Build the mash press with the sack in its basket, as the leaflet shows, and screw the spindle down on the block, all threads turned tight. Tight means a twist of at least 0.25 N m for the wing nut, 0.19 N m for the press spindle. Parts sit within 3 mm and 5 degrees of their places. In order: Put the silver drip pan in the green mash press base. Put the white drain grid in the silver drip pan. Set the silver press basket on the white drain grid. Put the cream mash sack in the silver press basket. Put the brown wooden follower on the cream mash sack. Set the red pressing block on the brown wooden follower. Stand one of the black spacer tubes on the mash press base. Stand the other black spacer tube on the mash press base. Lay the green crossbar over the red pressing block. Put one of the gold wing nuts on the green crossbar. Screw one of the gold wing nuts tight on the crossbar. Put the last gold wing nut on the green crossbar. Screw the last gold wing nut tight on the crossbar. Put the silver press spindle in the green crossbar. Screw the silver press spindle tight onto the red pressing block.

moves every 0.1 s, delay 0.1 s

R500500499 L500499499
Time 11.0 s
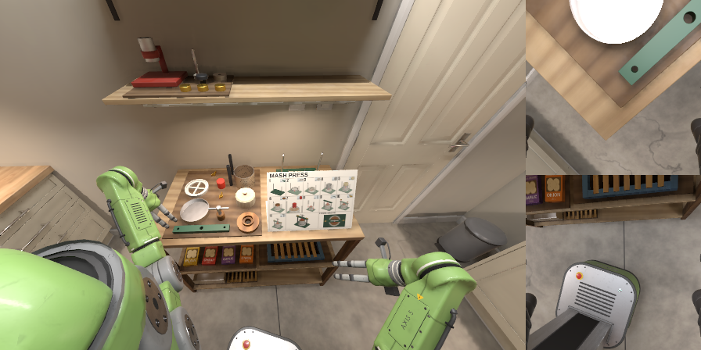C544 R578658302475591532597525506126t518426647i518574647m482574647r482426647e551639230 L393652357500596528571519432126t518574647i518426647m482426647r482574647e434624283 E514544

Rt500498499i500503499m500503499r500497499
Rt500490495i500510495m500510495r500490495
Rt500481488i500520489m500520489r500480489
Rt500476483i500524484m500524484r500476484
Rt500481485i500520486m500520486r500480486
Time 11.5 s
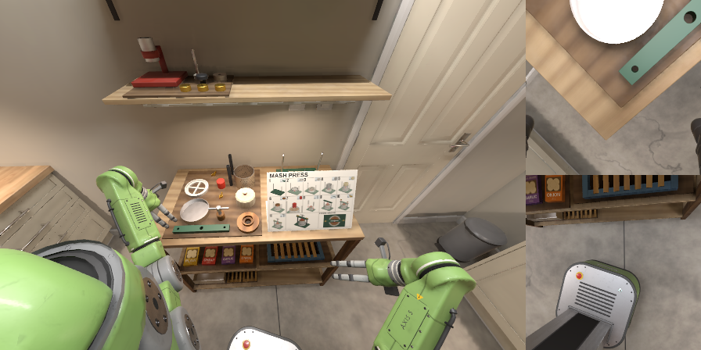C544 R578658302475591532597525506126t518412639i518587640m482587640r482413640e551639230 L393652357500596528571519432126t518574647i518426647m482426647r482574647e434624283 E514544

Rt500491491
hold
Rt500500499
Ri500500499m500500499r500500499
R500499499501496495500t500506505i500494503m500494503r500506503
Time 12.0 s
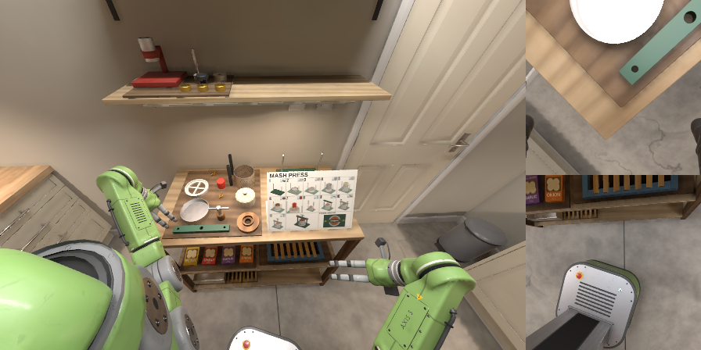C544 R578658302475591532597525506126t518399627i518602629m482602629r482398629e551639230 L393652357500596528571519432126t518574647i518426647m482426647r482574647e434624283 E514544

R499499500502491486500
R496499503502485479500i500494503m500494503r500506503
R494498506501481474500t500501501i500498501m500498501r500502501
R491498509500480472500t500507504i500489506m500489506r500511506
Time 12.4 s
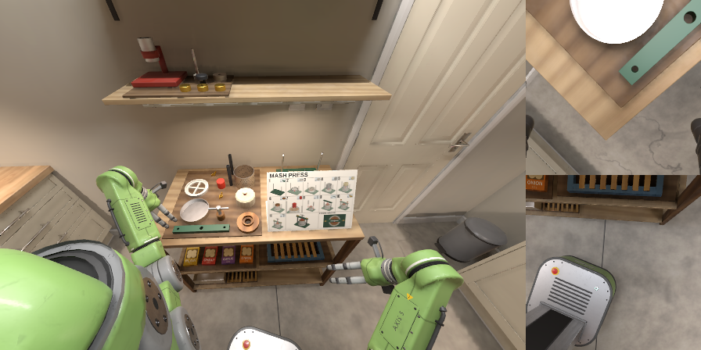C544 R577658303488594532598506519126t518405632i518595633m482595633r482405633e550640228 L393652357500596528571519432126t518574647i518426647m482426647r482574647e434624283 E514544

R490498511498479472500t500502502i500499500m500499500r500501500
R489498514496478472500t500504502i500493504m500493504r500507504 L501499499
R487498516494478472500t500498500i500505498m500505498r500495498
R486497517492478472500i500504498m500504498r500496498
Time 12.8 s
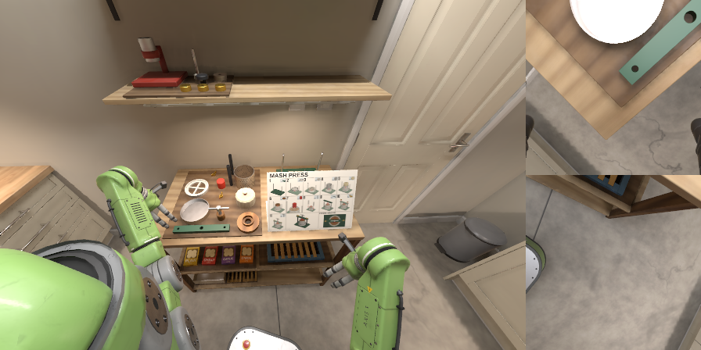C544 R574658308519594530581468549126t518408634i518589636m482589636r482411636e551640225 L393652357500596528571519432126t518574647i518426647m482426647r482574647e434624283 E514544

R485498518490478473500t500498499
R484498520488478474500
R483497521485477474500
R482496522483477475500
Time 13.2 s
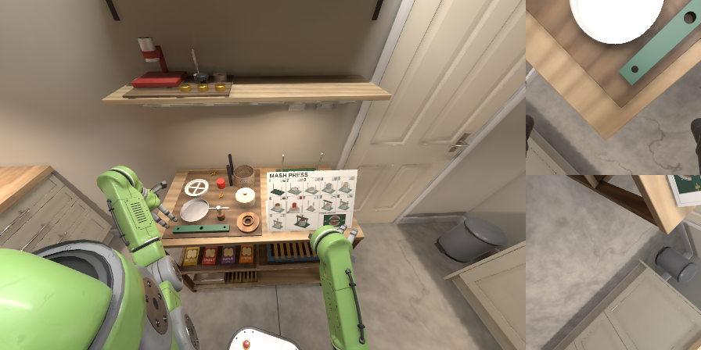C544 R568657317548584527541452578126t518407634i518593634m482593634r482407634e551639232 L393652357500596528571519432126t518574647i518426647m482426647r482574647e434624283 E514544

R481497524480477475500
R480497524478477476500
R479495525475477478500
R480494524472476480500
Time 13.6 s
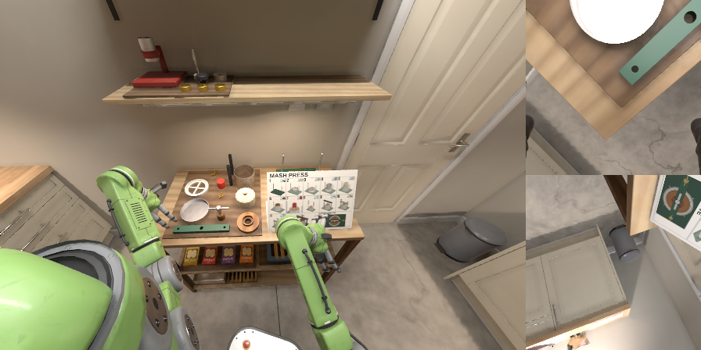C544 R560655327569569524494472596126t518407634i518593634m482593634r482407634e545635244 L393652357500596528571519432126t518574647i518426647m482426647r482574647e434624283 E514544

R480494523469474482500
R480494521467473487500
R482492518466472491500
R484491515467471495500
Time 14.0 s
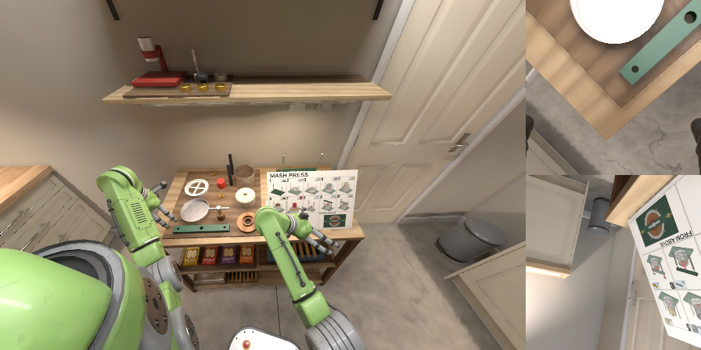C544 R551652338577559523456524586126t518407634i518593634m482593634r482407634e538628256 L394652357500596528571519432126t518574647i518426647m482426647r482574647e434624283 E514544

R486492511468470499500
R488492508470469503500
R489491505473468505500
R491491502476468505500
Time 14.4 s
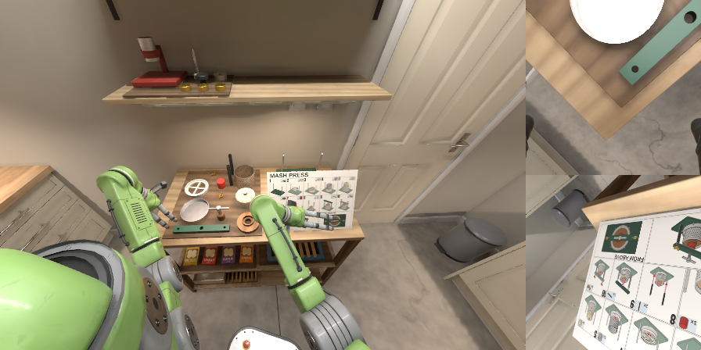C544 R544649344568569525428558538126t518407634i518593634m482593634r482407634e536621260 L394652357500596528571519432126t518574647i518426647m482426647r482574647e434624283 E514544

R492492501478468506500
R493492500481467507500
R494492499484465507500
R494493498486464506500
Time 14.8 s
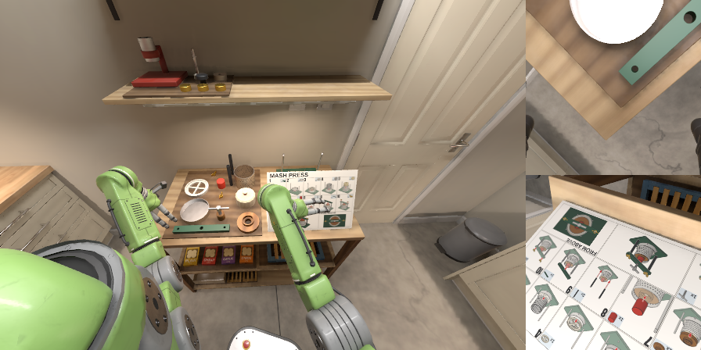C544 R539646345548583529419554478126t518407634i518593634m482593634r482407634e538617260 L394652357500596528571519432126t518574647i518426647m482426647r482574647e434624283 E514544

R494493498488463505500e510491492 Le500501501
R494493497491462504500e510495492
R494493497493461503500e509502493
R494493497496459501500e508503493
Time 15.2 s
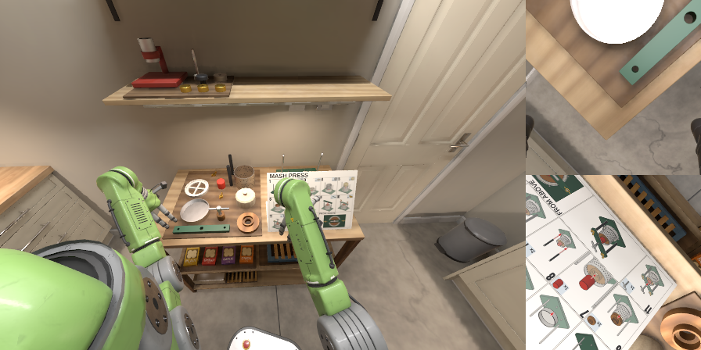C544 R535644345524591533443540428126t518407634i518593634m482593634r482407634e543615256 L393652357500596528571519432126t518574647i518426647m482426647r482574647e434625283 E514544

R494493497498458499500e506506495 Le500499501
R493494497500457495500e505505495
R493495497502457493500e504506496 Le500499500
R493494498504457491500e503506496 Le500498500
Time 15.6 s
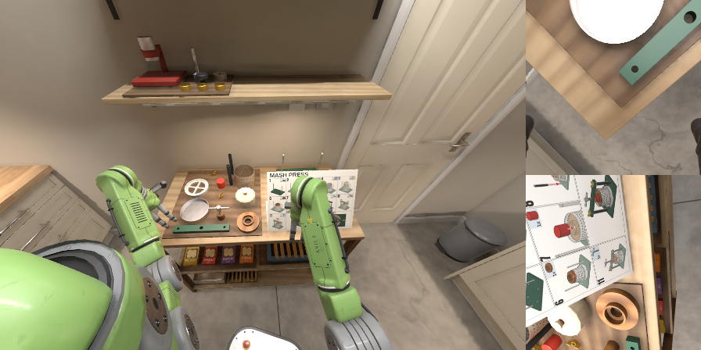C544 R531640344503593537500537407126t518407634i518593634m482593634r482407634e545616253 L393652357500596528571519432126t518574647i518426647m482426647r482574647e434624283 E514544

R493495498505457489500
R494495498506457486500
R494496498507458485500
R495497498508460484500
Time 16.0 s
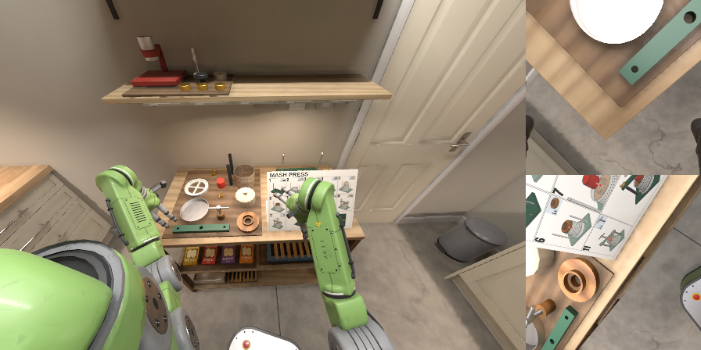C544 R528638344493590542562537431126t518407634i518593634m482593634r482407634e547616251 L393651357500596528571519432126t518574647i518426647m482426647r482574647e434623283 E514544

R496497498509461483500
R497498498508466484500
R499499498506473486500
R500499499504483491500
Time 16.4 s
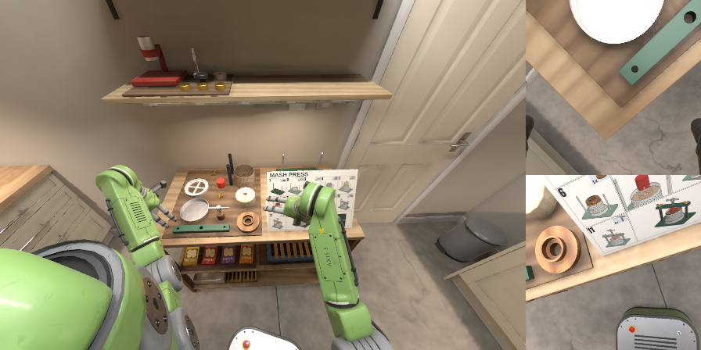C544 R525637344489587547596521483126t518407634i518593634m482593634r482407634e547616247 L393651357500596528571519432126t518574647i518426647m482426647r482574647e434623283 E514544

hold
R501500499
hold
hold
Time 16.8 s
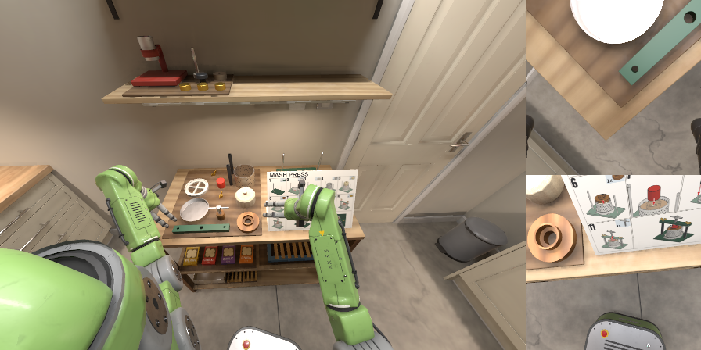C544 R525637344489587549599514498126t518407634i518593634m482593634r482407634e547616246 L393651357500596528571519432126t518574647i518426647m482426647r482574647e434623283 E514544

R501499498500500500500
L501498498
R501494499e500494500 L501493498e500494500
R501486499e500486501 L501486499e500487500
R501481498e500481500 L501481499e500482500
R501482498e500482500 L501482498e500482500
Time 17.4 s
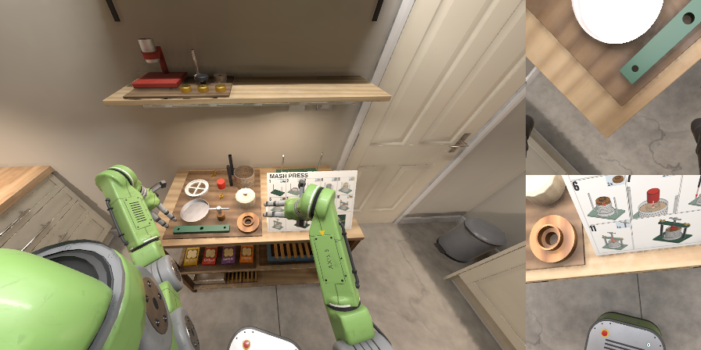C544 R525636344489587549599514498126t518407634i518593634m482593634r482407634e548616246 L393651357500596528571519432126t518574647i518426647m482426647r482574647e434623283 E514544

R500487499e500488501 L500487498e500487500
hold
hold
hold
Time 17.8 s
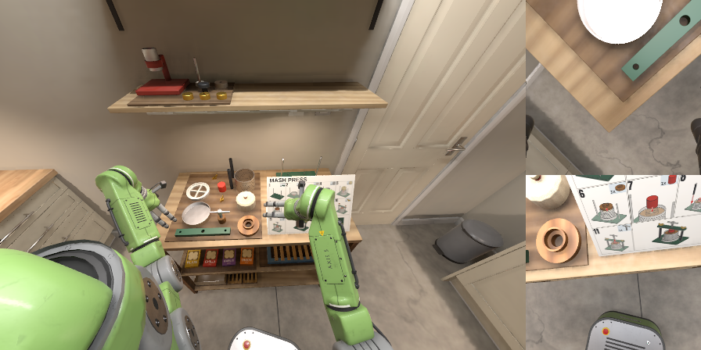C544 R525637344489587549599514498126t518407634i518593634m482593634r482407634e547616246 L393651357500596528571519432126t518574647i518426647m482426647r482574647e434623283 E514544

L501498499
hold
B501500502
B504500509
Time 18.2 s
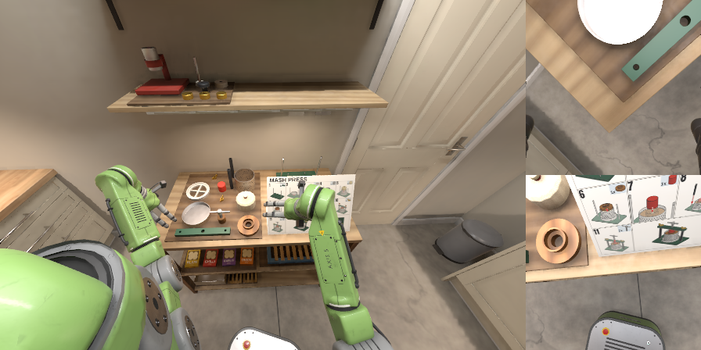C544 R525637344489587549599514498126t518407634i518593634m482593634r482407634e547616246 L393651357500596528571519432126t518574647i518426647m482426647r482574647e434623283 E514544

B508500521
R501500500 B513500533
B518501544
B522501554
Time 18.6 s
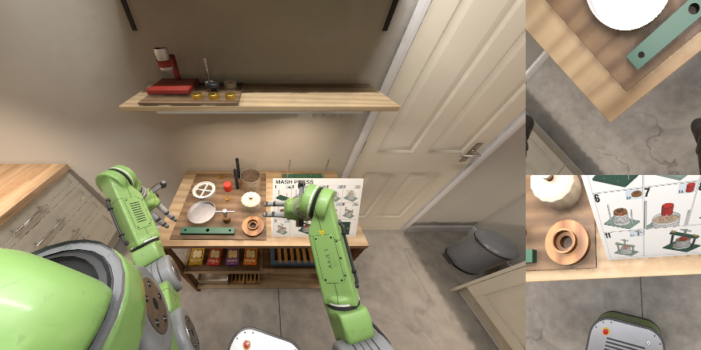C544 R525636345489587549599514498126t518407634i518593634m482593634r482407634e547616248 L393651358500596528571519432126t518574647i518426647m482426647r482574647e434623284 E514544

B525501562
B528502569
B530502573
B530502575
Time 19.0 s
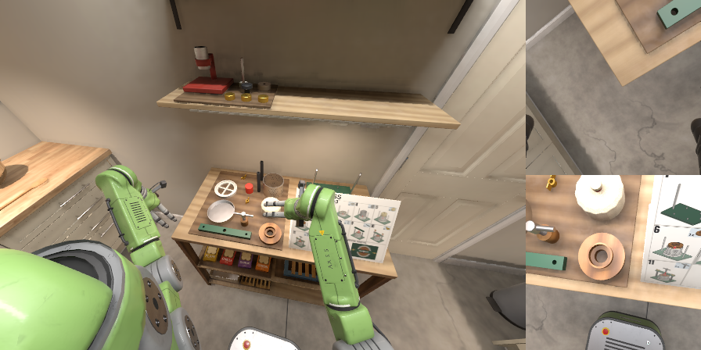C544 R525637344489587549599514498126t518407634i518593634m482593634r482407634e547616246 L393651357500596528571519432126t518574647i518426647m482426647r482574647e434623283 E514544

B530502576
B529502573
B528502569
B526502564
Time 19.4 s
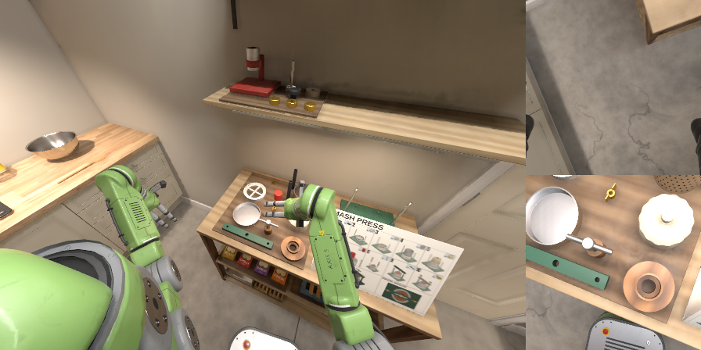C544 R525637344489587548599514498126t518407634i518593634m482593634r482407634e547616246 L393651357500596528571519432126t518574647i518426647m482426647r482574647e434623283 E514544

B522501556
B518500546
B514500535
B510500524
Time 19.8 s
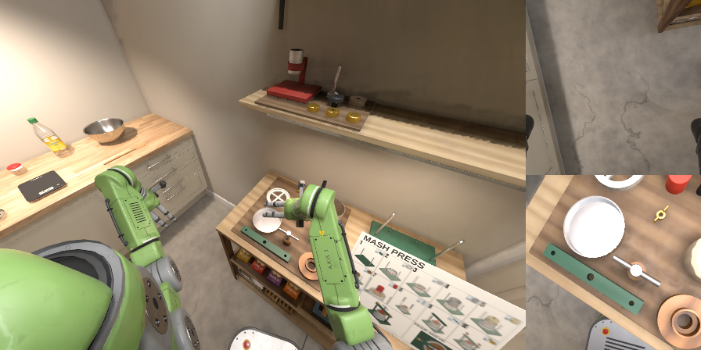C544 R525637344489587548599514498126t518407634i518593634m482593634r482407634e548616245 L393651356501596527571519432126t518574647i518426647m482426647r482574647e434623282 E514544

B505500511
hold
hold
hold
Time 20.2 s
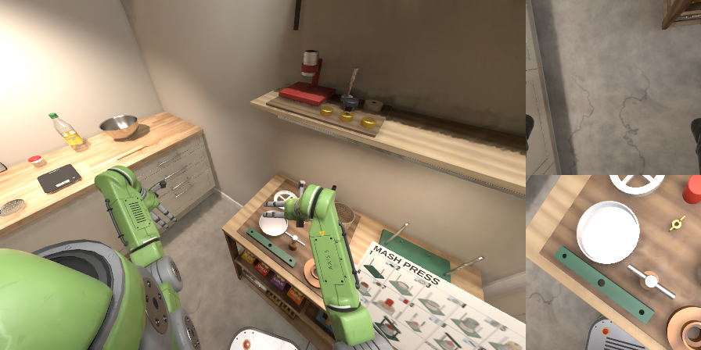C544 R525637344489587548599514498126t518407634i518593634m482593634r482407634e548616245 L393651357500596528571519432126t518574647i518426647m482426647r482574647e434623282 E514544

hold
hold
E496501
E477504
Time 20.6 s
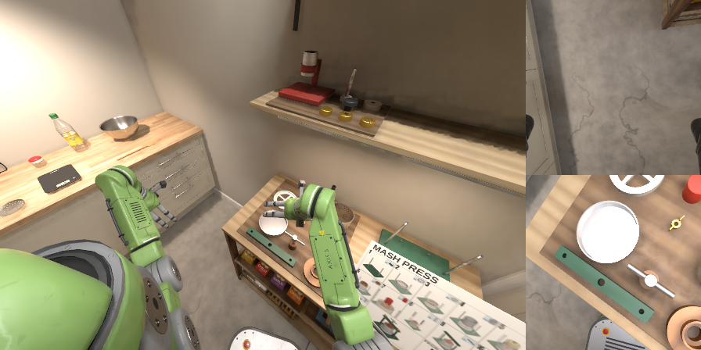C544 R525636344489587549599514498126t518407634i518593634m482593634r482407634e547616246 L393651357500596528571519432126t518574647i518426647m482426647r482574647e434623283 E514544

E446508
E412513
E388517
E380518
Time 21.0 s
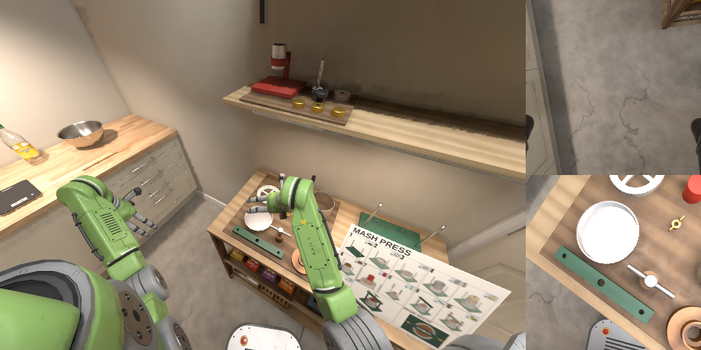C546 R503636347480587546598514517126t518407634i518593634m482593634r482407634e544616255 L372651335495596527582519446126t518574647i518426647m482426647r482574647e425623270 E504545

E391517
E418512
hold
hold
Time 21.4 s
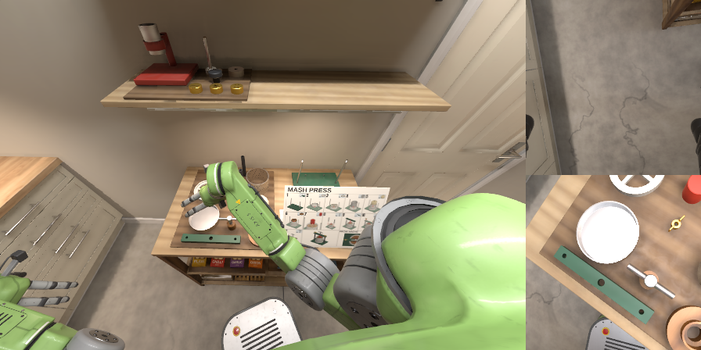C550 R449635336461587531579514560126t518407634i518593634m482593634r482407634e527614273 L338649265483596522598519490126t518574647i518426647m482426647r482574647e415621232 E476549

hold
hold
hold
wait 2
R497506501499500498500
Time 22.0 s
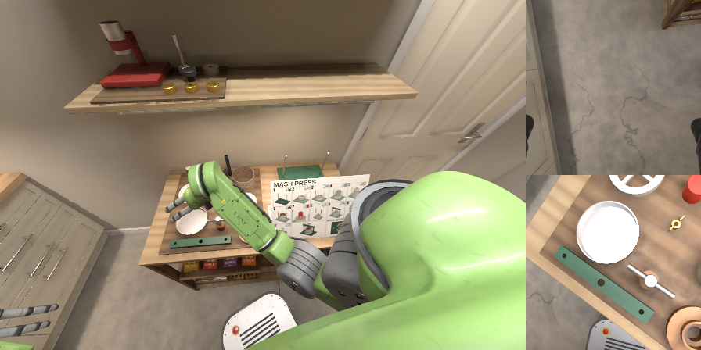C550 R442634333459587528575514565126t518407634i518593634m482593634r482407634e524614275 L336649253482596521598519498126t518574647i518426647m482426647r482574647e416621226 E472550

R491514503498500497500e486505509 Le500499500
R483523506497500496500e480508512 Le500498500
R477532508496500495500
R472539509496500495500
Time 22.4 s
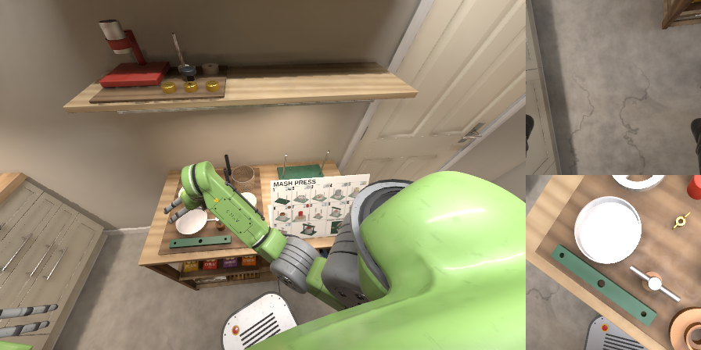C550 R437640334463589526575512565126t518407634i518593634m482593634r482407634e519615279 L335648253482596521598519498126t518574647i518426647m482426647r482574647e416620226 E472550

R469545509496500494500
R468547508496500492500
R469547509495500490500
R473546508494500489500
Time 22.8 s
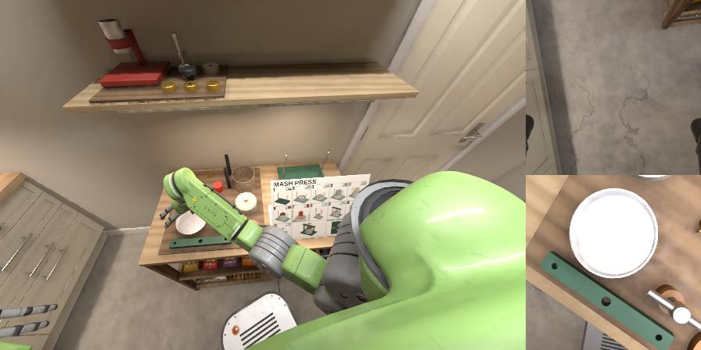C550 R424659338474595519577508564126t518407634i518593634m482593634r482407634e505615286 L336648253482596521598519498126t518574647i518426647m482426647r482574647e416620226 E472550

R478544507493500489500
R487538504494500491500
R495530502496500494500
R500517500
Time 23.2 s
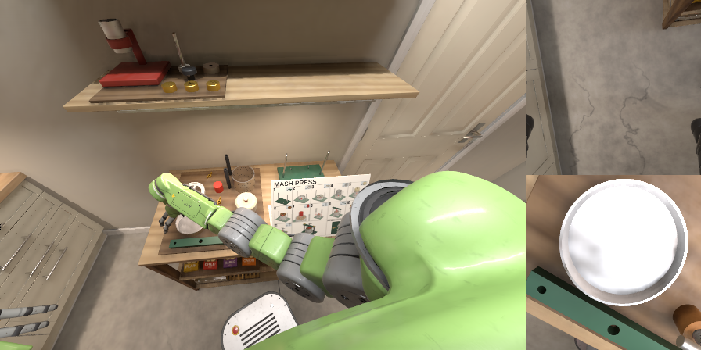C550 R414679340491599509577501563126t518407634i518593634m482593634r482407634e487608296 L336648253482596521598519498126t518574647i518426647m482426647r482574647e417620226 E472550

hold
R503499499
hold
hold
